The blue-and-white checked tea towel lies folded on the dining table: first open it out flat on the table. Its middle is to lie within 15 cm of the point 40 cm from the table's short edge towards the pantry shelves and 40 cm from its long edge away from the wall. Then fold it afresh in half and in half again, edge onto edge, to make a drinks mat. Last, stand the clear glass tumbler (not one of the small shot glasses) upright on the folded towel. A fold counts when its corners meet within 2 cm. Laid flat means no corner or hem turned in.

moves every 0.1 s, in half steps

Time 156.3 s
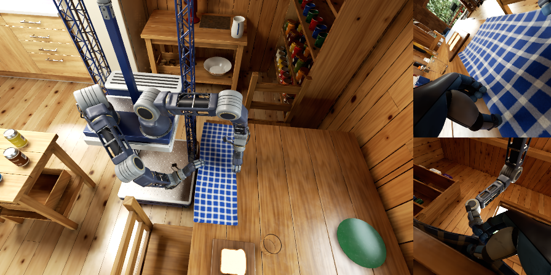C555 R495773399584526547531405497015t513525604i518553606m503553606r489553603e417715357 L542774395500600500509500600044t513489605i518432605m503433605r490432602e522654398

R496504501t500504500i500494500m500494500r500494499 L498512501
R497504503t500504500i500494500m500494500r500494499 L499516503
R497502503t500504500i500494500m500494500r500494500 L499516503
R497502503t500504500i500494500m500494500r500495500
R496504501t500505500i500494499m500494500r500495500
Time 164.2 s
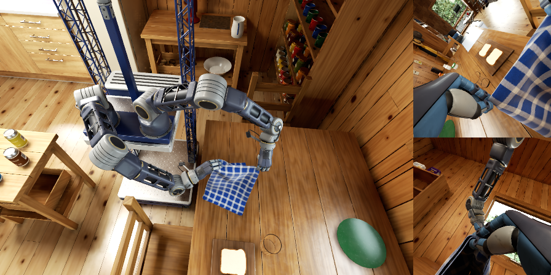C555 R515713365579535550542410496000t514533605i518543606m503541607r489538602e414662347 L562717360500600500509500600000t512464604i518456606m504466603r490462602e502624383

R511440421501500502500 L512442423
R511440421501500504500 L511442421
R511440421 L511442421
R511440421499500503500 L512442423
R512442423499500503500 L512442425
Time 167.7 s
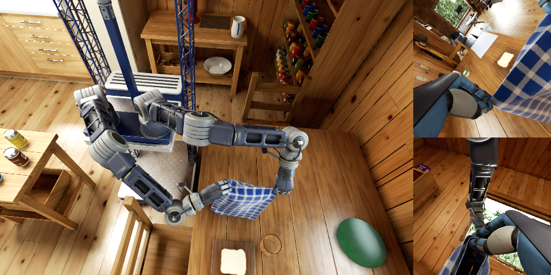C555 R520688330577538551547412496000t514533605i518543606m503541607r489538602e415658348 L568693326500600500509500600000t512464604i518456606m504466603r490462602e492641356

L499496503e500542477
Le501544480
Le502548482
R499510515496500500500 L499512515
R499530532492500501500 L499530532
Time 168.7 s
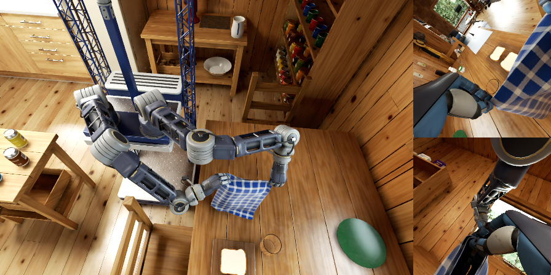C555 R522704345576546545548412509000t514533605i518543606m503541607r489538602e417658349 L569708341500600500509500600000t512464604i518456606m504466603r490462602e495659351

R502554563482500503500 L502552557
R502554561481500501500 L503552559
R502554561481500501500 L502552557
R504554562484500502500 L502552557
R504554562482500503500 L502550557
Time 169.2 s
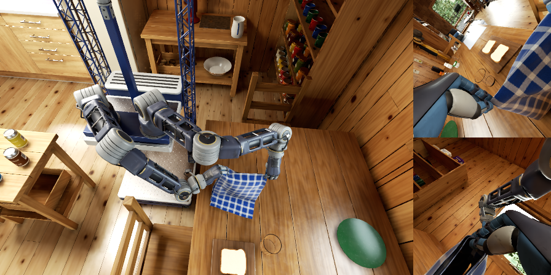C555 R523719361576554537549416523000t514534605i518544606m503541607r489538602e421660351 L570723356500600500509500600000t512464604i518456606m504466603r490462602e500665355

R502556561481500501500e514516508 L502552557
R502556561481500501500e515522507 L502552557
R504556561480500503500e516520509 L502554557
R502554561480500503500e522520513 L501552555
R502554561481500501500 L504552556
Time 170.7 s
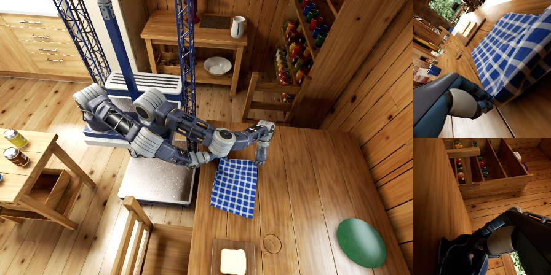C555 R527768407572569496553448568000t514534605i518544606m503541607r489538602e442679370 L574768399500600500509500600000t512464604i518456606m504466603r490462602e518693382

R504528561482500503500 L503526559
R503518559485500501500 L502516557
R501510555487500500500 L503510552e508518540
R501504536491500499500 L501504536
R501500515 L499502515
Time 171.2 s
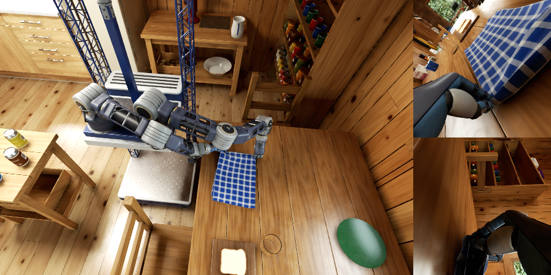C555 R528773421572569487553458574000t514534605i518544606m503541607r489538602e448681380 L575773412500600500509500600000t512464604i518456606m504466603r490462602e521698392

hold
hold
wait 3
R498496501
L497496499
hold
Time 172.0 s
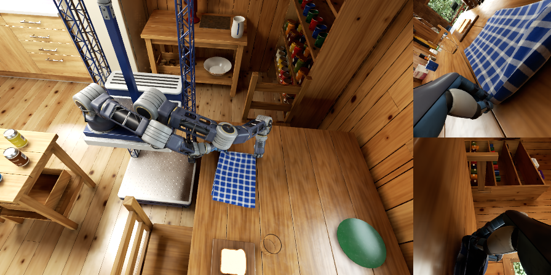C555 R528773421572568487553458574000t514534605i518544606m503541607r489538602e449681381 L575773412500600500509500600000t512464604i518456606m504466603r490462602e521698392

R498498501
L499498503
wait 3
Rt505538476i497475486m502487492r500502500 Lt506465477i497525486m501505496r500498501
Rt502520489i499490495m501499496r500508500 Lt503482491i499511495m500493501r499491501
Rt499497498i499506499m500511499r499516500 Lt501505500i499492500m499483503r499486501
Rt499488500i499514500m500515499r499516500 Lt500514501i499488500m499483503r500485500
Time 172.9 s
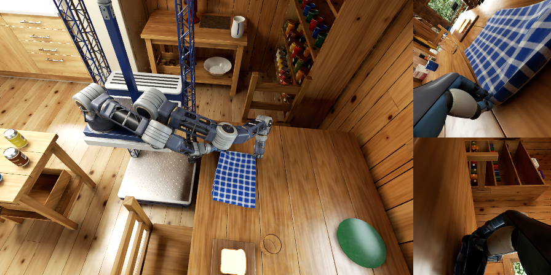C555 R528773421572568487553458574000t514535604i519546606m503544605r489546602e449681380 L575773412500600500509500600000t512464603i519454606m504460603r489455603e521698392

Rt499485501i499513499m501515500r501511500 Lt500517501i498487498m500488501
Rm501508500 Lt500512501i499492499m500491500r501493499
Rt500495500i500502499m500502500r501502500 Lt500504500i500498499
Rt500499500i500499500 Li500501501r500498500
Rt500501500
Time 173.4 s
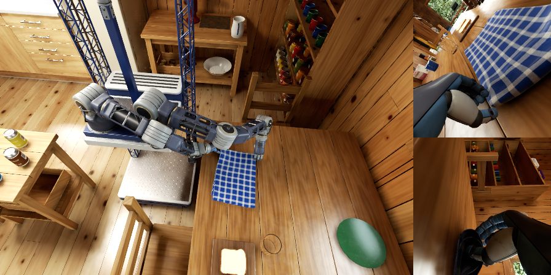C555 R528773421572568487553458574023t513521604i518558605m503557605r490557602e449681380 L575773412500600500509500600022t513478604i517443605m503444605r490443602e521698392

hold
hold
hold
R491498499504496500500 L499484503e504484499
R477498496511490500500 L501462504e507460497
R465496492515484501500 L501446504
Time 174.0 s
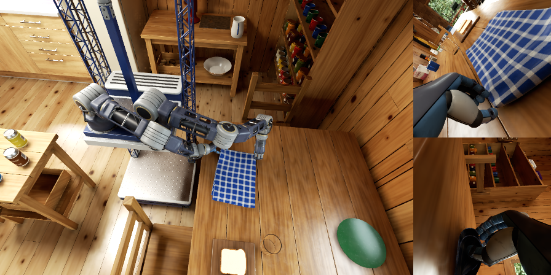C555 R526773421572569492551456574022t513522605i518557605m503557605r490557602e447681378 L575769413500600500509500600022t513478604i517444606m503444605r489443602e521694392

R459496492520480501500 L501442502
R459498492520480501500 L499456503
R463498493517482500500 L499478503
R473498495511488500500
R487500499504494500500
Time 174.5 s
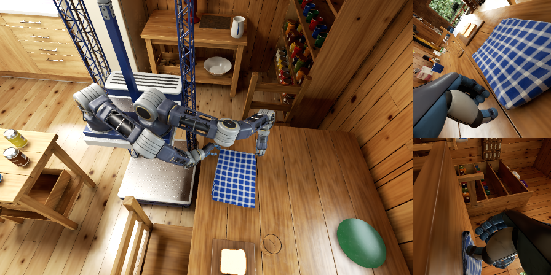C555 R517772419571569514539445573022t513522605i518557605m503557605r490557602e441683369 L576761413500600500509500600022t513478604i517444606m503444605r489443602e522688391

hold
L499498503
hold
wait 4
R490484491504502500500 L499488481500494500500t500512500i500488499m500488500r500489500
R480468475511504502500 L498476456500490500500t500523501i500476500m500478501r500479500
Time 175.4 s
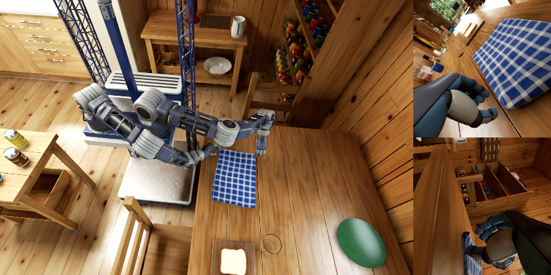C555 R516771418571569515539444573022t513522605i518557605m503557605r490557602e440682368 L576760411500600500507500600026t513480604i517441606m503441605r489440602e522687389

R472454459518506502500 L501462429500484500500t500531499i500468498m500471501r500470499
R464448449522510502500 L501454412500480500500t500530494i500468492m500471495r500472496
R461448442525514503500 L499450402500478500500t498521493r500481495e463458420
R463452437524516506500 L499454402500476500500t498512494m500486494r500487495e460464423
R463456435524516508500 L501460399500476500500t500506497e456468429
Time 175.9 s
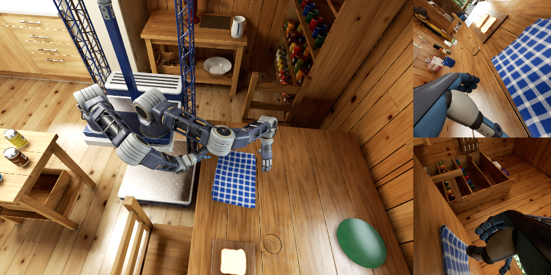C555 R507759404571568521548432555022t513522605i518557605m503557605r490557602e429674356 L576749388500600500488500599081t511519599i517402599m503404601r489404598e513677370

R466460438522516509500 L500466397500478500500r500496498e454468434
R473470452517512506500 L499472396499478498500e453474438
R482480470510508505500 L497480394497478499500t500500499e450482442
R490490485505504502500 L498488394500480500500t501499500e451486448
L498494394500480500500e453492454
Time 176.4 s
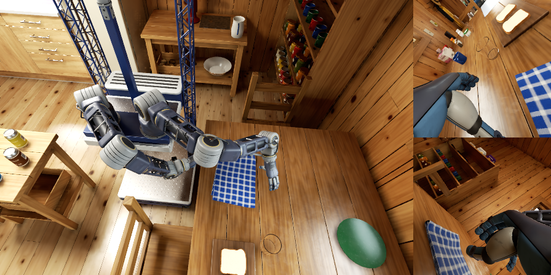C555 R501752393569568524557428540022t513522605i518557605m503557605r490557602e420668350 L576743359500600500468500595081t512521598i517401598m503400599r489400596e500671354

L498498392499480498500e453502456
R499498503 L498502392500480500500e455506461
L498502392500482500500e458506467
L496502393499482498500e463508471
L496502393499480498500e467514474
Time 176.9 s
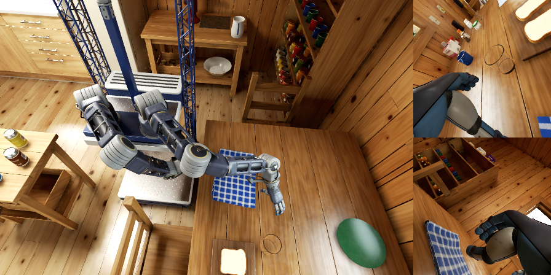C555 R501752393569568524557428540022t513522605i518557605m503557605r490557602e420668350 L575744329500600500452500588081t513520598i517401598m503400599r489400596e489672344

L498504394500480500500
L498502394500480500500
L497500394497480499500
L498500398497482499500
L498502409500484500500
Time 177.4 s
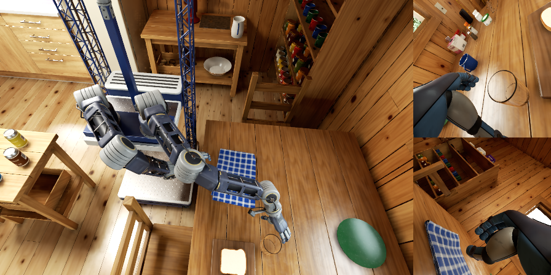C555 R501752393569568524557428540022t513522605i518557605m503557605r490557602e420668350 L574745300500600500437500577081t513520598i517401598m503400599r489400596e485677342

L499500434500488500500
L499500462497492499500
L499496485497496499500
hold
hold
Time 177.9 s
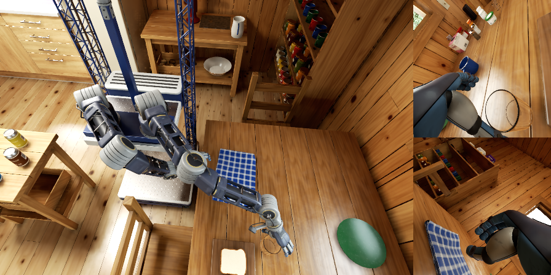C555 R501752393569568524557428540022t513522605i518557605m503557605r490557602e420668350 L574746290500600500432500573081t513520598i517401598m503400599r489400596e486681343

L499498503
hold
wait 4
L493498522500496500500e481498488
L487498545500492500500
L479500570500490500500
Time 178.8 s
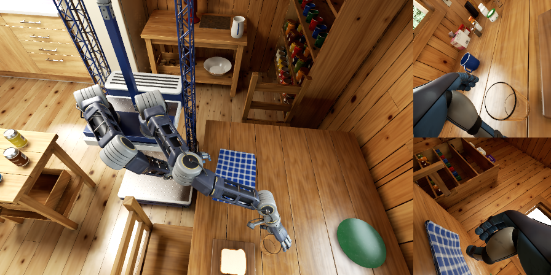C555 R501752393569568524557428540022t513522605i518557605m503557605r490557602e420668350 L573746296500600500429500571081t513520598i517401598m503400599r489400596e482680340

L474502591500486500500
L472504600500484500500e455476476
R499498503 L470504603500484500500e459482481
L471504605502484499500e469488486
L471502605502484499500e477492489
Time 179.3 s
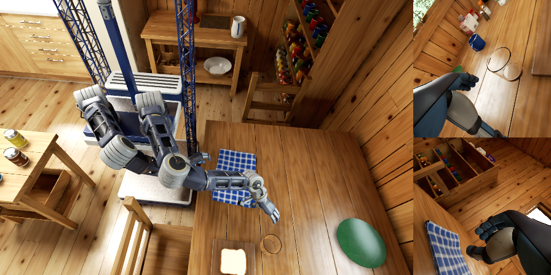C555 R501752393569568524557428540022t513522605i518557605m503557605r490557602e420668350 L566748323501600500420501559081t513520598i517401598m503400599r489400596e471673335

R499500503 L471504605501484502500e480496493
L471506605501484502500e492498496
L470512603500484500500e497504499
R499498498 L470512601500484500500e497508499
R502504482501508504500 L467520600501484502500e499520498
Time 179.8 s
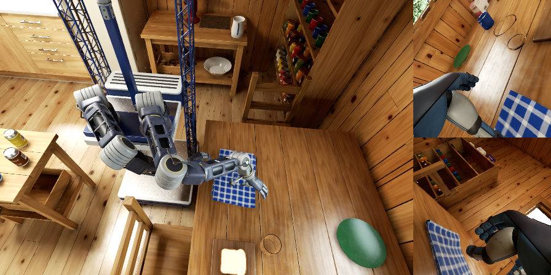C555 R501753392569568524557428540022t513522605i518557605m503557605r490557602e421668350 L558751350500600500412500547081t513520598i517401598m503400599r489400596e469674334

R509502460502518510500 L468520597500482500500e507518502
R516508441504526516500 L466528598500482500500e510528505
R520514428505532519500 L466534596500484500500e513536506
R521518426503532520500 L464536593500484500500e516538509
R523524431503532520500 L464538593501484502500e519540510
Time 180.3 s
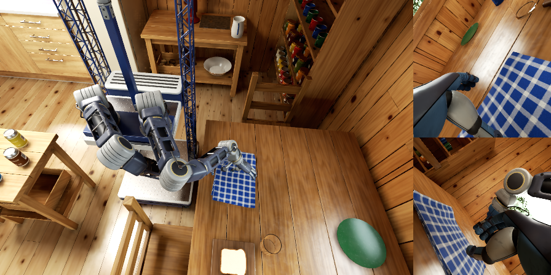C555 R505757374562578509576438520022t513522605i518557605m503557605r490557602e419666349 L549760376500600500405500532081t513520598i517401598m503400599r489400596e472682335

R526530439503530518500 L464540593501484502500e522544513
R526532445502528516500 L466540592500484500500e527550520
R528536449502526516500 L465538588500484500500e528548524
R527536452504526516500 L467536583500486500500e528544524
R522532462502522512500 L476526562500490500500e522534519
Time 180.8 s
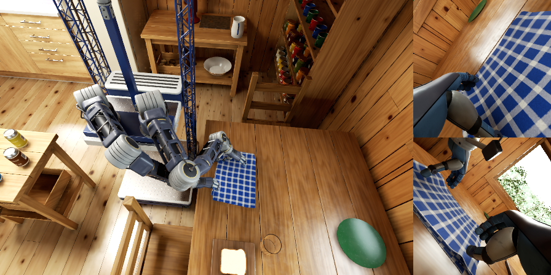C555 R512767359550587499587450497022t513522605i518557605m503557605r490557602e423670352 L541771399500600500402500519081t513520598i517401598m503400599r489400596e479694340

R517522470501516508500 L485516540500494500500e514524514
R510510486500508504500 L493506520500496500500
hold
hold
R499498503500500500500
hold
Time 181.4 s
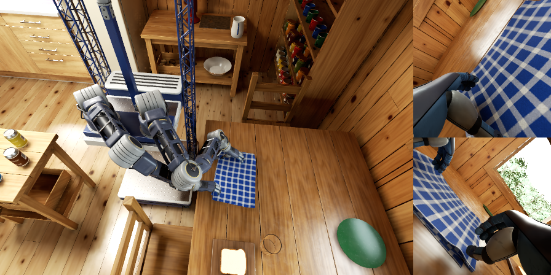C555 R514769356547588496588453492022t513522605i518557605m503557605r490557602e426672353 L539772402500600500401500516081t513520598i517401598m503400599r489400596e481698342

Le523462504
Le549426516
L499498503e559412525
Le558416534
Re500502500 Le555418539
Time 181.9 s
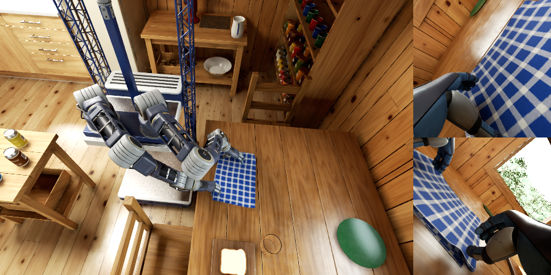C555 R514769356547588496588453492022t513522605i518557605m503557605r490557602e426672353 L539772402500600500401500517081t513520598i517401598m503400599r489400596e492681347

Le551424545
Le549428552
Le547432557
Le545438562
Le542442567
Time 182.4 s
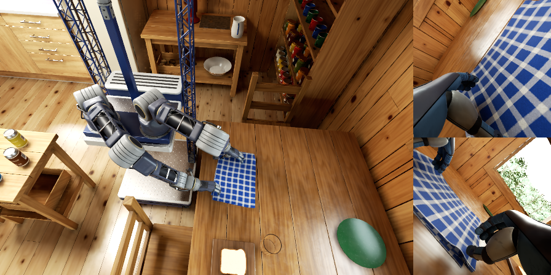C555 R514769356547588496588453492022t513522605i518557605m503557605r490557602e426672353 L539772402500600500401500516081t513520598i517401598m503400599r489400596e505662361

Le540448573
Le536454574
L498498501e533460575
Le529466577
Le525472578
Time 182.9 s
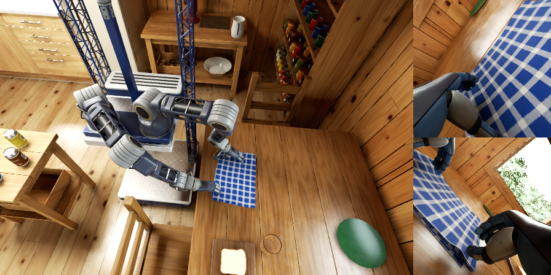C555 R514769356547588496588453492022t513522605i518557605m503557605r490557602e426672353 L539772402500600500401500516081t513520598i517401598m503400599r489400596e515650381

Le522476581
Le520480580
Le517486579
Le515490580
Le511494581
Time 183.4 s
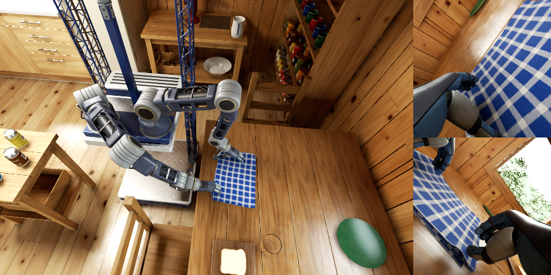C555 R514769356547588496588453492022t513522605i518557605m503557605r490557602e426672353 L539772402500600500401500516081t513520598i517401598m503400599r489400596e520645402

Le509498582
Le506502585
Le503508582
Le501512581
Le499516582
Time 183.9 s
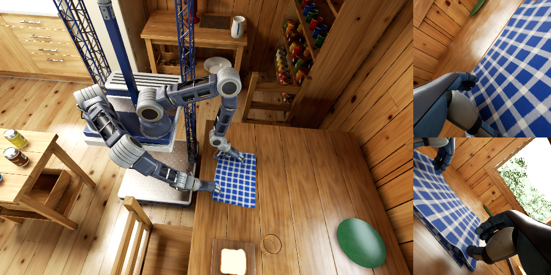C555 R514769356547588496588453492022t513522605i518557605m503557605r490557602e426672353 L539772402500600500401500516081t513520598i517401598m503400599r489400596e522646424

Le496520581
Rt500496500i500504500m500504500r500504500 L506490498e493510560
L519474489e491486521
L534456477e489460481
L546442463500498500500e484442459
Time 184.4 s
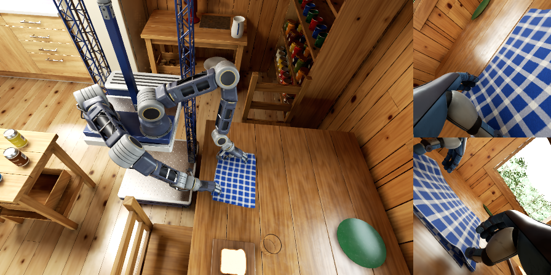C555 R514769356547588496588453492029t513518605i518560605m503561605r490561602e426672353 L545766398500600500401500516081t513520598i517401598m503400599r489400596e520644434

L551438449
L549448432
R498496501501506502500 L544462419
R500494500502516506500 L540476412500498500500
R501492502504526509500 L536484407e498500420
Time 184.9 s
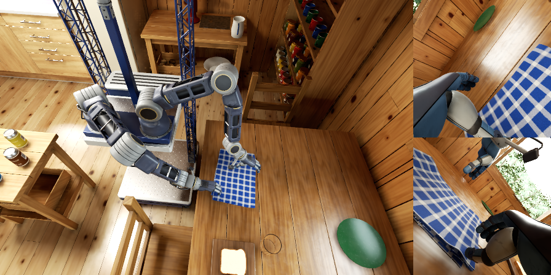C555 R514769356544589494588455485030t513518605i518561605m503561605r490561602e427670355 L557755378500600500401500515081t513520598i517401598m503400599r489400596e517634415

R498490501506536515500 L533488406499498498500
R498488501506544517500 L533490406
R498488501506546517500 L534488408500498500500
R497492499506546517500 L534486408500498500500e484512416
R499496498507546519500 L533486406e482518419
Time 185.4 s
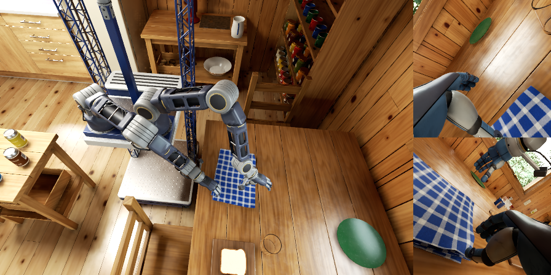C555 R513767355526596486580471448030t513518605i518561605m503561605r490561602e438660368 L566753351500600500401500513081t513520598i517401598m503400599r489400596e514636392

R499498498506546517500 L535488410500498500500e481524422
R499500498509548514500 L531488413e483528432
R497506499512548510500e526504540 L526490428499498498500
R499510498512548508500e517518522 L514494456
R497510499511540507500e510520509
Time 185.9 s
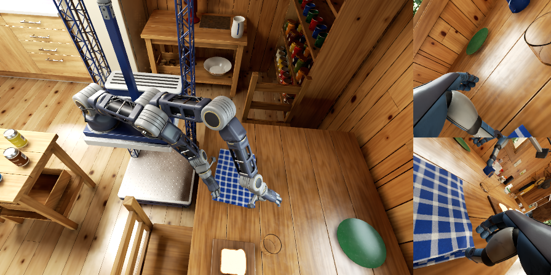C555 R513769354509599488553485416030t513518605i518561605m503561605r490561602e447659380 L573751333500600500401500512081t513520598i517401598m503400599r489400596e510642377

R496504501e504514500
Re499502498 L499496503
hold
R499498503
R498502501501506502500
R496512500506516504500
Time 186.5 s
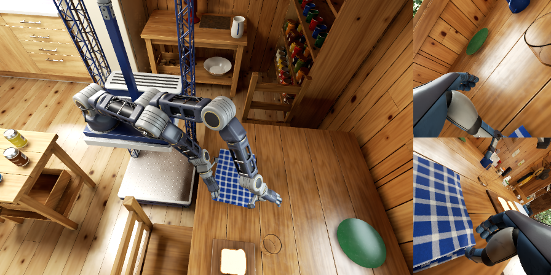C555 R513770354507599490547487413030t513518605i518561605m503561605r490561602e447661381 L573751333500600500401500512081t513520598i517401598m503400599r489400596e510643377

R494518500508522505500
R494520500508524505500
R496514500506518504500
R496506501503508503500
hold
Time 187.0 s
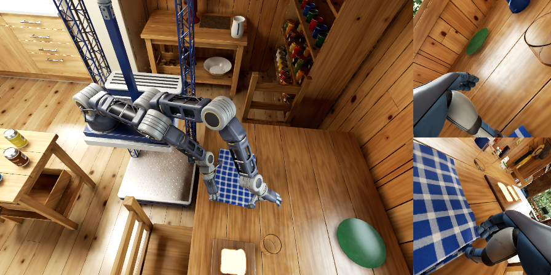C555 R512774354502600495533495406030t513518605i518561605m503561605r490561602e448666381 L573751333500600500401500512081t513520598i517401598m503400599r489400596e510643377

hold
R498504501
R499510498
R500510500
R500506500
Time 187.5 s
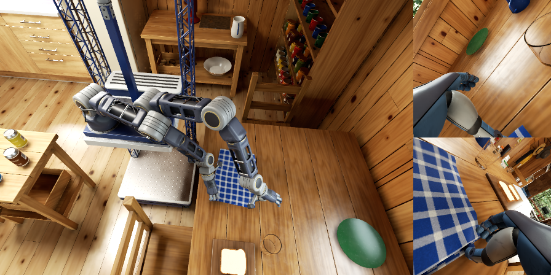C555 R512776353502600496533495406030t513518605i518561605m503561605r490561602e448668381 L573751333500600500401500512081t513520598i517401598m503400599r489400596e510643377

R501504502
hold
R499502503
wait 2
R498504505t501506500i500496500m500495500r500495500
R496504508
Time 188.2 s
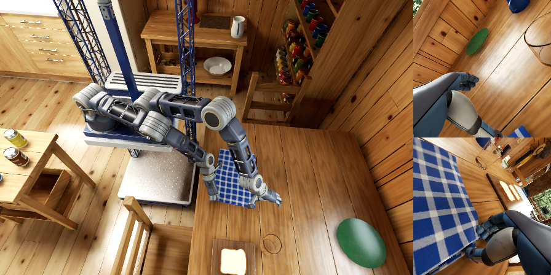C555 R512777353502600495533495406026t512519605i518559605m503558605r490558602e449669381 L573751333500600500401500512081t513520598i517401598m503400599r489400596e510643377

R493504511i500496500m500495500r500495500
R493504511t500505500i500496500m500495500r500495500
R495504510497500499500t500504500i500495500e500504500
Re498508494
R496504506t502515495i500492497m500495498r500496500
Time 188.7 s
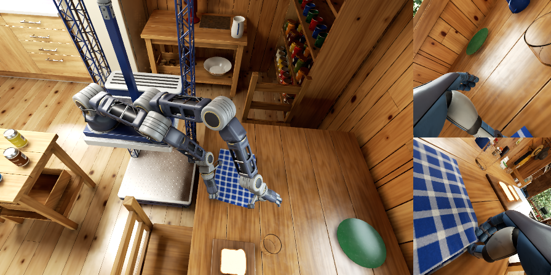C555 R512777355503600494533493406015t512526604i518554605m503553605r490552602e449668381 L573751333500600500401500512081t513520598i517401598m503400599r489400596e510643377

Rt504528488i499484494m501491497r500495500
Rt503527487i499484494m501491496
Rt502515493i500491497m500495498
Rt501509496i500493498m500498500r500498500
Rt501504498i500495499m500501501
Rt500501500i500497500m500502502r500498500
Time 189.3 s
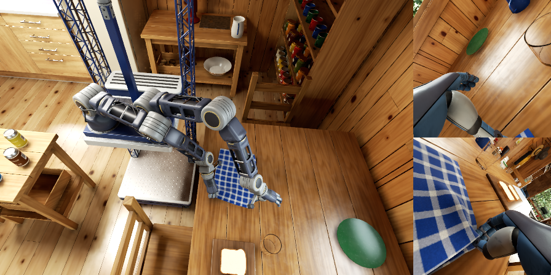C555 R512777355503600494533494406000t513536601i517549604m504546603r490547602e448669381 L573751333500600500401500512081t513520598i517401598m503400599r489400596e510643377

Rt500499501i500498500r500498500
Rt500499501
hold
Rt500499501i500500501
R497500503m500501501
R496496506t500496501i500502501m500503501r500503500
R495492508t500493501i501505501m500506501r500508500
R495492510t500490501i501507501m500508501r500508500
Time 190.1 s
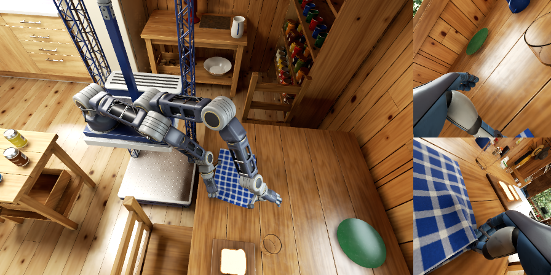C555 R511776356503600494533494406007t513531604i517550605m504550605r490548602e448668381 L573751333500600500401500512081t513520598i517401598m503400599r489400596e510643377

R497490510r500508500
R496492508i500503500
R496490506
R495472504497494499500e491480486
R496454501493484498500
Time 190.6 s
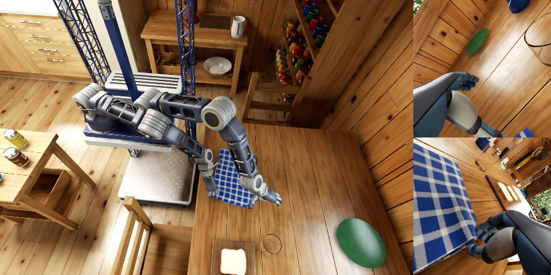C555 R510773357503600494535493406020t513523604i518556606m504556606r490556602e448664380 L573751333500600500401500512081t513520598i517401598m503400599r489400596e510643377

R499454496491476493500
R500468494489468489500
R499482492488460485500
R498492494487456483500
R498496494487454483500
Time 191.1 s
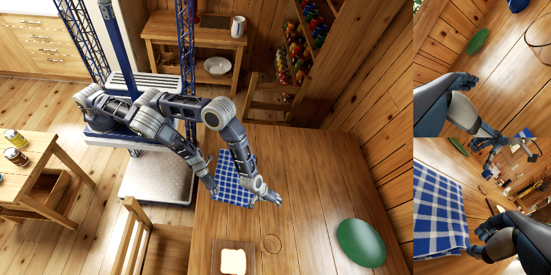C555 R511766355516598486560479423020t513523604i518556606m504556606r490556602e443657375 L573751333500600500401500512081t513520598i517401598m503400599r489400596e510643377

R500498494487454483500e467518446
R502500493487454482500
R503502490489454481500
R503502490489454481500
R500502489487454482500
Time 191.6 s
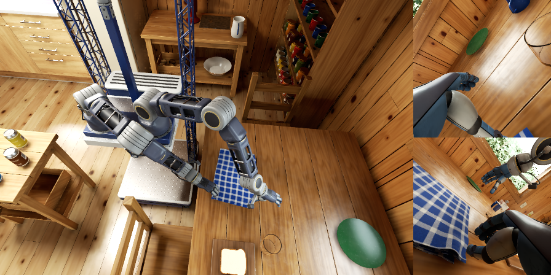C555 R512766352538592487581460457020t513523604i518556606m504556606r490556602e433663361 L573751333500600500401500512081t513520598i517401598m503400599r489400596e510643377

R501500491487454482500
R503500490489458483500
R502500493491468488500
R499500498495480491500
hold
